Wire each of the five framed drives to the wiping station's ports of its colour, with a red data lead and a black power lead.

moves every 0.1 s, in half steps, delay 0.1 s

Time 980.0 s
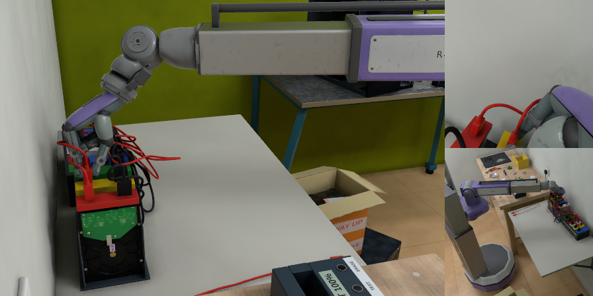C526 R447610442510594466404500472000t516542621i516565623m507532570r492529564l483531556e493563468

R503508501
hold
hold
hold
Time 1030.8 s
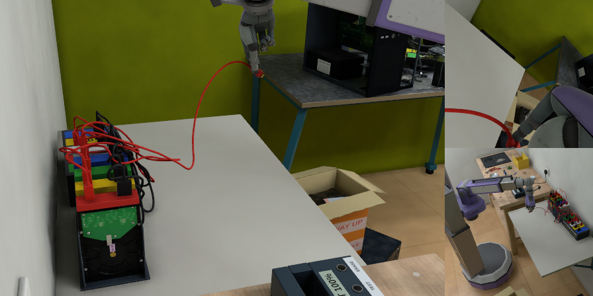C526 R520585517516597482492519598000t515539623i516559622m507533574r492529568l483531560e541535490

B506474500
B509459500
B511449500
Rt500508497 B512446500
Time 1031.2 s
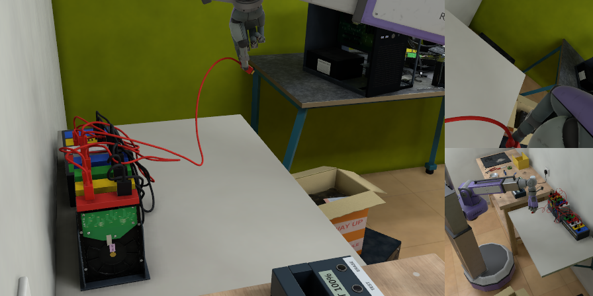C526 R513585523515597483492519598000t515539623i516559622m507533574r492529568l483531560e534535497

B511449500
B509458500
B506472500
B503488500
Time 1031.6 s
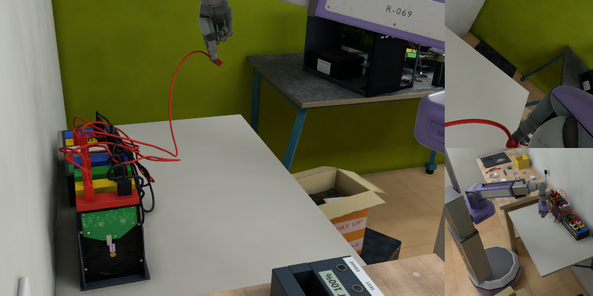C526 R496585539516597482492519598000t515539623i516559622m507533574r492529568l483531560e518535512

hold
hold
hold
hold
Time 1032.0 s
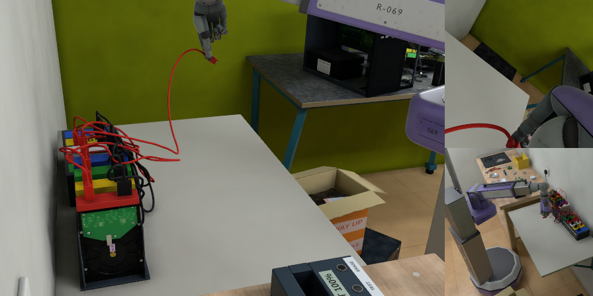C526 R495585540515597483492519598000t514539623i516559622m507533574r492529568l483531560e516535513

hold
hold
hold
hold
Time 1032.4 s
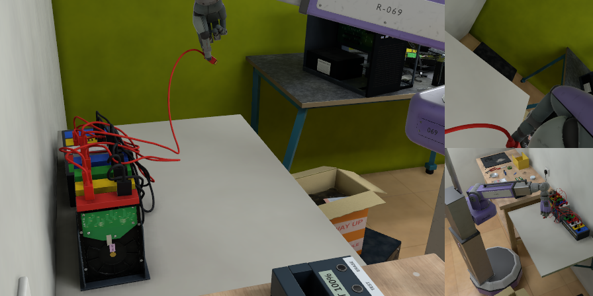C526 R494585541516597483492519598000t514539623i516559622m507533574r492529568l483531560e516535514

R475500507498498505500
R447500514499498512500
R422500521498496519500
R410502525497496526500i501494498
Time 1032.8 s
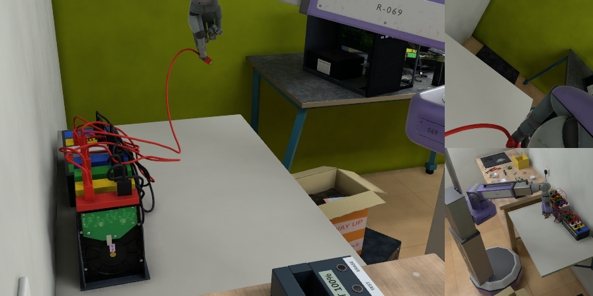C526 R490585542513598482491519598000t514539623i516559622m507533574r492529568l483531560e513535515

R402504526495494531500t501509497i501492498m500499500r500500498l501500500
R399508525495494536500t501510496i501490497m500500499r500500497l501500499
R397512522494492538500t501511496i502488497m500500498r500500496l500500498
R398516519494492538500t501513495i502487496m500500498
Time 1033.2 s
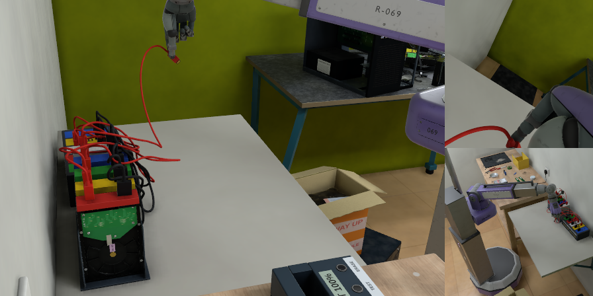C526 R473586546498598480485520597000t514539623i516559622m507533573r492529568l483531560e504536522

R399522516494492538500t502514494i502486495m500500498r500500497l501500499
R398528513495494540500l501500499
R401534507496494537500i502488496m500499498
R402540499496494535500i502489497
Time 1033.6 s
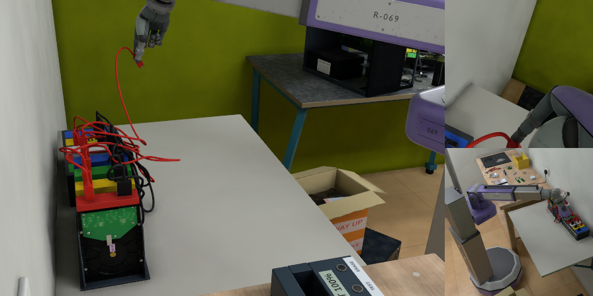C526 R452590550476594475475519595000t513539623i516558621m507533572r492529565l483531558e497542528

R406548493497494530500
R409556485496496529500i502487496
R415562474498498519500t504514495i502489497
R421564464498498510500
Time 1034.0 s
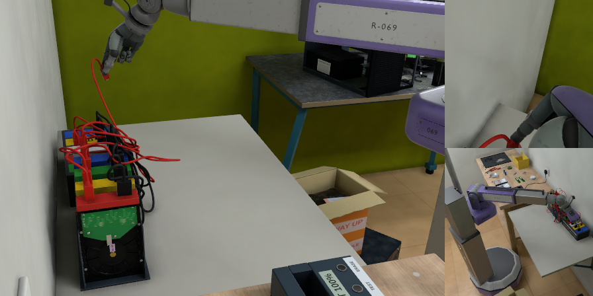C526 R430600550456585471467515593000t513539623i517558621m506532571r492529564l483531557e488555530

R431572457
R445576458
R465574468
R479568479
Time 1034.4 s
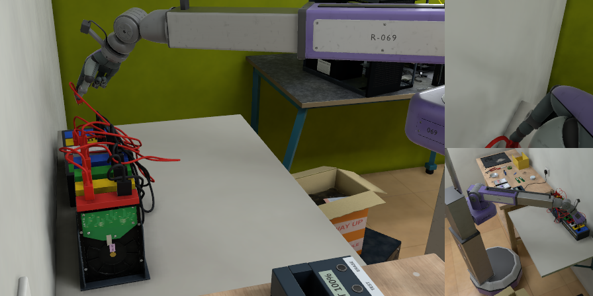C526 R415614543453583470465514593000t514539623i518557621m507532571r492529564l483531557e476568525

R493556490
R498544496t504511496i500493498
R502526499t504508497i499497499m500500501l501500501
Rm500500502r499500500l501500503
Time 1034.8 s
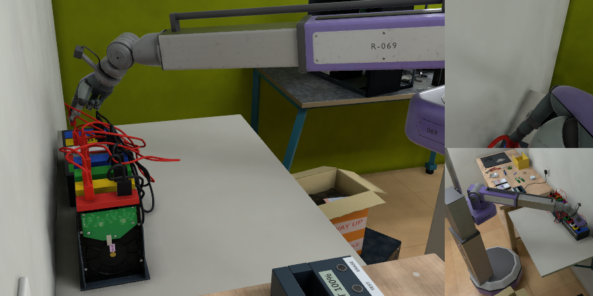C526 R412626540453583470465514593000t514539623i518557621m507532571r492529564l483531557e473579523

Rm500500503r499500501
Rr499500502l501500503
hold
Rm500501502l501500502
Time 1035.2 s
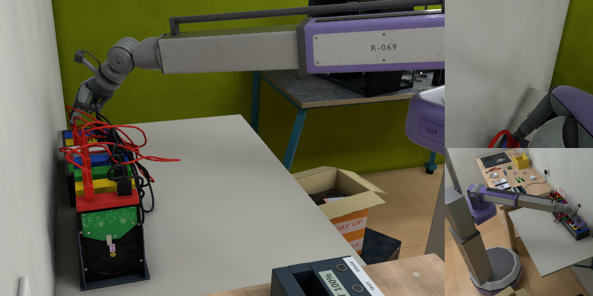C526 R412627540453583470465514593000t515539623i516558622m506532573r492529566l483531559e473580523

R502498499500502500500
R502502499498508501500
R504506498495514503500
R504508498493514503500
